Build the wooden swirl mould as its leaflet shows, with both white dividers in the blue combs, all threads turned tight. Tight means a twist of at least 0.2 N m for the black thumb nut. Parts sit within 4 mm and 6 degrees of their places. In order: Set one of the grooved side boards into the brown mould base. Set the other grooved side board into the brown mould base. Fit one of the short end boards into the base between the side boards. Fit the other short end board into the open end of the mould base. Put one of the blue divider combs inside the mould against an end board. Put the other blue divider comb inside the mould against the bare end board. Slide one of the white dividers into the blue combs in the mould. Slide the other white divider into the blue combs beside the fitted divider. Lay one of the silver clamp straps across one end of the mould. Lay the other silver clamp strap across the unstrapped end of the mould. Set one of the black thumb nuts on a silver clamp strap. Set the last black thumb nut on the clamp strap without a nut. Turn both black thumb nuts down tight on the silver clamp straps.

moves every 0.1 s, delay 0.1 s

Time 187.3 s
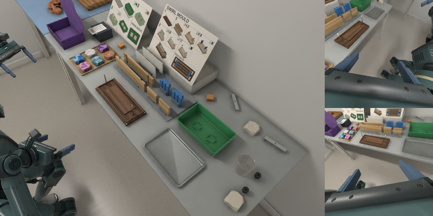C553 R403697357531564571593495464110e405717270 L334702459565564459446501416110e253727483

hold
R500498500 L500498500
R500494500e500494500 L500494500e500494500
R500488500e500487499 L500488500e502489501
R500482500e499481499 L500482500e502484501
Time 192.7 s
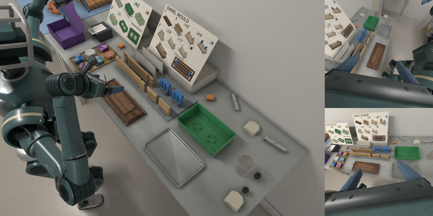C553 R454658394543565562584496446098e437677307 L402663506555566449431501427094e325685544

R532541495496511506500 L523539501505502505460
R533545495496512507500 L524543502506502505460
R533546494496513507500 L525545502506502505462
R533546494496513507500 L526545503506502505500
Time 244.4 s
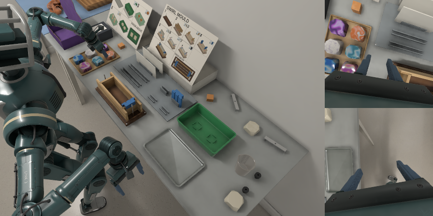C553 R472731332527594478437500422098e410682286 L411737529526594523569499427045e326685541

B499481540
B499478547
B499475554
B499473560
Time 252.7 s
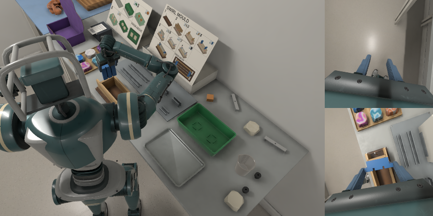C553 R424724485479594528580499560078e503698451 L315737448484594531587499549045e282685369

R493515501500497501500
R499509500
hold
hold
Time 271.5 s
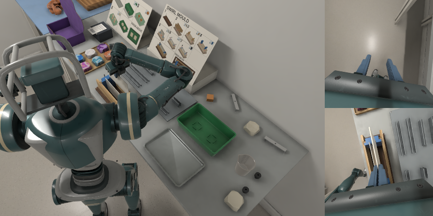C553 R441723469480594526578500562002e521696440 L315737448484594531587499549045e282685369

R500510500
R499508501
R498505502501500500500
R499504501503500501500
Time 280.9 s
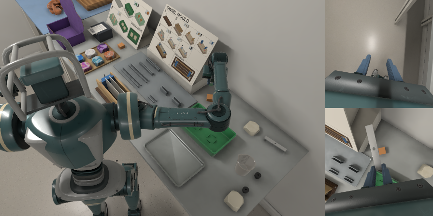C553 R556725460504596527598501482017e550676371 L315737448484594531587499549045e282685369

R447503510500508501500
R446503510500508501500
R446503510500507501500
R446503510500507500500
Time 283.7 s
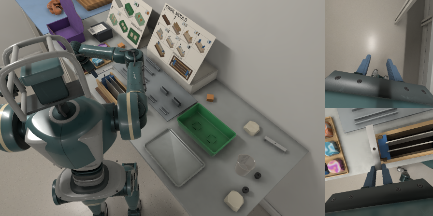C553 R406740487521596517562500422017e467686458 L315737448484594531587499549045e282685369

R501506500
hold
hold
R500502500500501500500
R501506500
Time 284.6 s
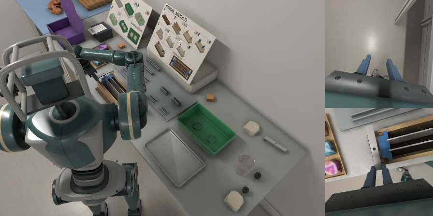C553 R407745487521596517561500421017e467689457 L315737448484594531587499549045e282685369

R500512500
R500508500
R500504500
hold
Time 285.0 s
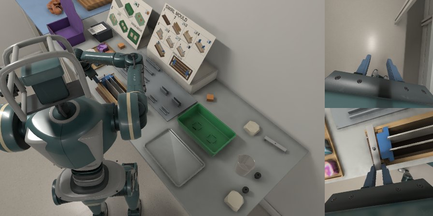C553 R407749487521596517561501421017e467691457 L315737448484594531587499549045e282685369

R501502500500500500500
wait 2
R500503500500500500510
R500503500500500500508
hold
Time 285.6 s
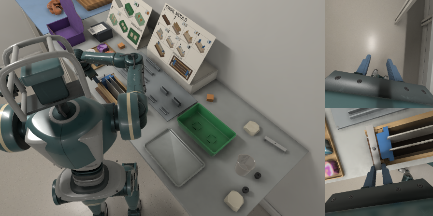C553 R406749487520596518562501421024e467691457 L315737448484594531587499549045e282685369

hold
R502501499
R502496499
R503488499
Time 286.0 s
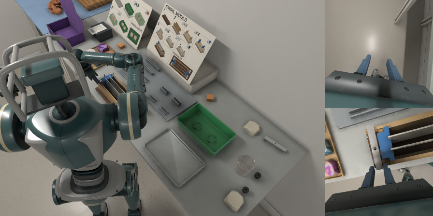C553 R407749487521596517562501421025e467691457 L315737448484594531587499549045e282685369

R511476499500502500500
R523470498500505500515
R538478496500508499500
R550491495500510499500
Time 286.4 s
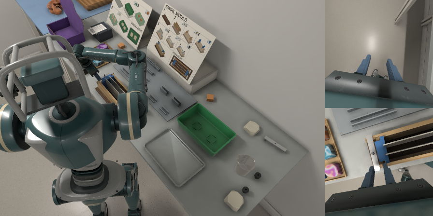C553 R414739486521596516558501418029e476686458 L315737448484594531587499549045e282685369

R555498494500511499500
R556499494500511499500
R556499494500511498500
R556499494500512498500
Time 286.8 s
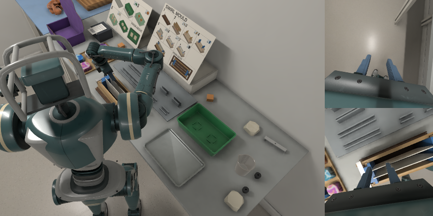C553 R437738483525596513544501410040e497686454 L315737448484594531587499549045e282685369

R555499494500512498500
R555499494500511498500
R556499494500511499500
R556500494500512499500e541497472
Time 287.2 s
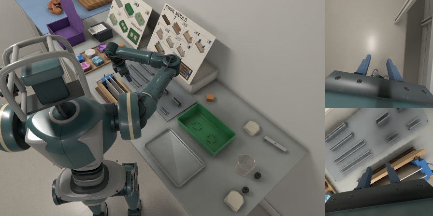C553 R461737480529595509528500404040e516686445 L315737448484594531587499549045e282685369

R556500494500512498500e536497472
R556499494500511498500e533498470
R556499494500511498500
R556498493500511498500
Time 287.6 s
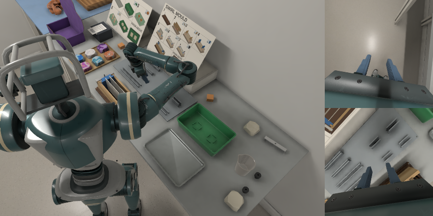C553 R485737477531595504511500401040e531685431 L315737448484594531587499549045e282685369

R555498493500511498500
R554499493500511499500
R552499494500511499500
R547499495501510498500
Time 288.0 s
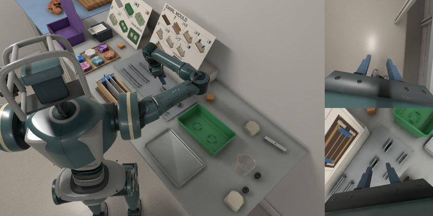C553 R508737474532595499494500400040e541686418 L315737448484594531587499549045e282685369

R534499496501507498500
R521500497500504499500
R510500499
hold
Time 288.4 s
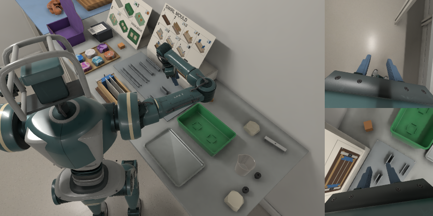C553 R521737472533594496485501401040e544686412 L315737448484594531587499549045e282685369

hold
hold
B498498497
B493493489
B486486477
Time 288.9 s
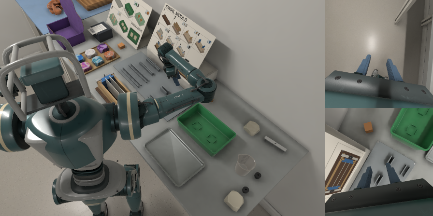C553 R523737472533594496484501401040e546686410 L316737448484594531588499548045e283685370

B479479466
B473474457
B469470451
B467469449
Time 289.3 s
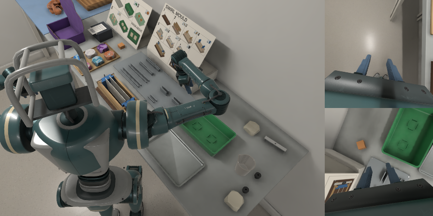C553 R545737451533594492474501403040e562686384 L336737450487594532592499538045e297685376

B467469449
B469471452
B474475458
B480480467
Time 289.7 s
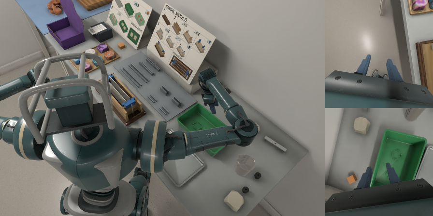C553 R571737418531594488460501408040e578686351 L365737448492594534597499524045e314685381

B487487478
B494494490
hold
hold
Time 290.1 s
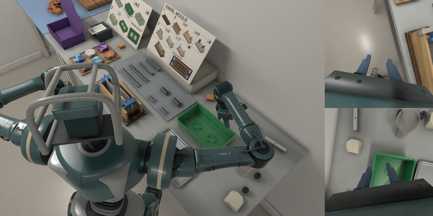C553 R580737405530594486455501411040e581686341 L376737447494594534598500519045e319685382

hold
hold
hold
hold
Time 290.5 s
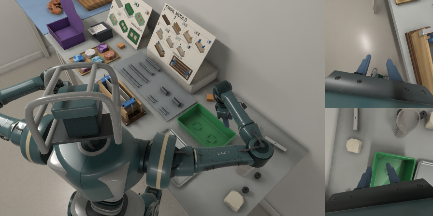C553 R579737406530594486455501411040e581686342 L375737447494594534598499519045e319685382

R506502500500501500500
R515504499500502500500
R529507498500504500500
R541510498500506500500
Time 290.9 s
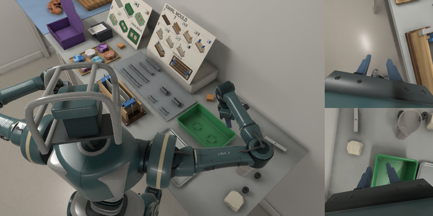C553 R586738406530594485452501412040e581686341 L375737447494594534598499519045e319685382

R548512498500507500500
R551512497500507500500
R553513497500507500500
R554513498500507499500
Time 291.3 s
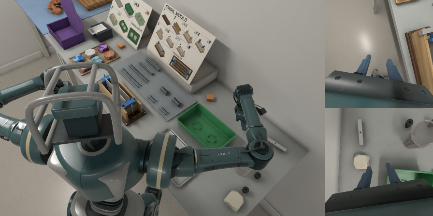C553 R607744405527594482443500418040e581688341 L375737447494594534598499519045e319685382

R554513498500508499500
R551514498500507500500
R543522498500506500500
R533528498500505499500
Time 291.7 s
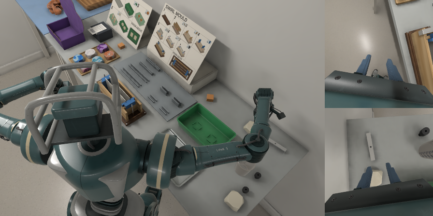C553 R629751404524595478434500425040e580690351 L375737447494594534598499519045e319685382

R518526499
R506519501
R500510501
R500503501501500500500
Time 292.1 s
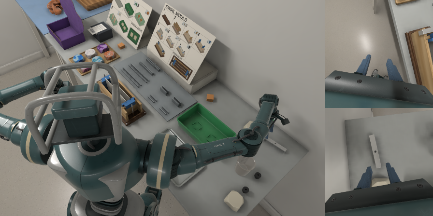C553 R634759404525594478432501426040e578694355 L375737447494594534598499519045e319685382

hold
R500500500
hold
R500504501
R501510502
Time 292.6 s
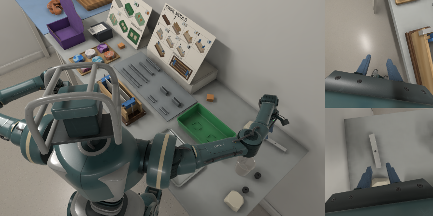C553 R634759404525595479432501426040e578694355 L375737447494594534598499519045e319685382

R501516502
R500520501
R500518500
R500513500e498501505
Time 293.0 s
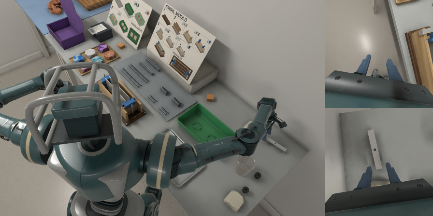C553 R634767404525595479432501426040e577697358 L375737447494594534598499519045e319685382

Re500499504
R500501500
hold
hold
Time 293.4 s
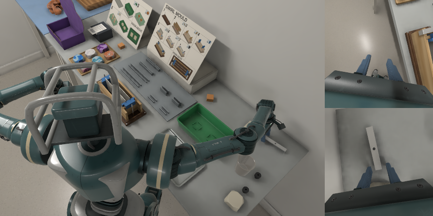C553 R634769404525595479432501426040e577697359 L375737447494594534598499519045e319685382

R500500500500500500460
hold
hold
hold
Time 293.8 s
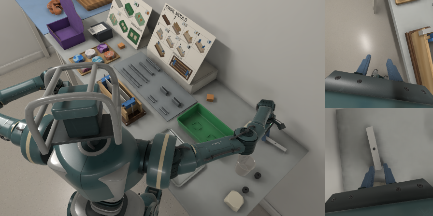C553 R634768404525595479432501426018e576697359 L375737447494594534598499519045e319685382

hold
hold
R500499500
R500493500
R500485501
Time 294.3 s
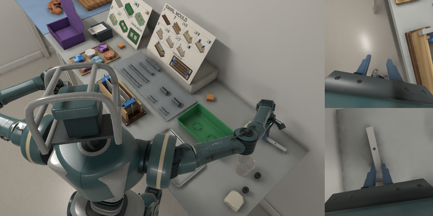C553 R634767404525595479432501426017e577697359 L375737447494594534598499519045e319685382

R495472502500499499500
R489462503500497499500
R476461504500495500500
R463468506500492500500
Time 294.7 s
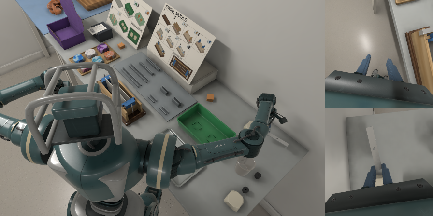C553 R629754405526594480435502424017e579690351 L375737447494594534598499519045e319685382

R454479508499490500500
R449489508499489500500
R446494508500489500500
R446496508500489501500
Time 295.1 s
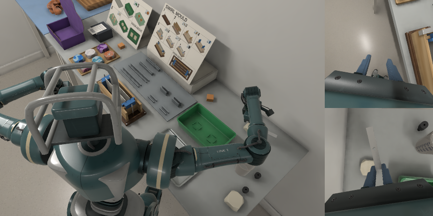C553 R607747408530594484448502414017e581688344 L375737447494594534598499519045e319685382

R446496509500488501500
R445496509499488501500
R445496509499488500500
R445496509500488500500e498498514
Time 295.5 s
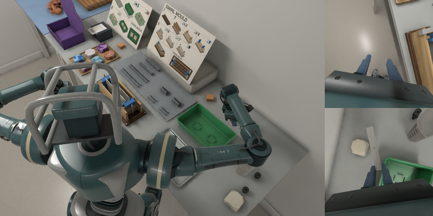C553 R584745412533594489464502407017e581688345 L375737447494594534598499519045e319685382

R445496509500488501500e497496518
R446496509500488501500
R446496509499487501500
R445496508499487500500
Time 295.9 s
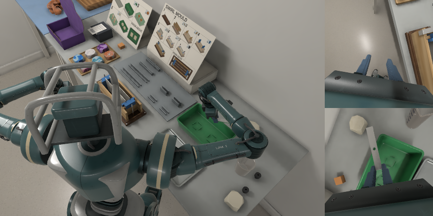C553 R561743415534594495482501402017e579687354 L375737447494594534598499519045e319685382

R445496508500488500500
R445496508500488500500
R445495509500488501500e484496537
R445495509500487501500e480496538
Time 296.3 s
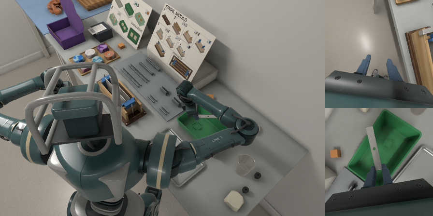C553 R537741419535594501501501400017e573687368 L375737447494594534598499519045e319685382

R445495508500487500500e477497539
R444495508500488500500e473490539
R445495508500488501500e468487539
R445495508500488501500e464480537
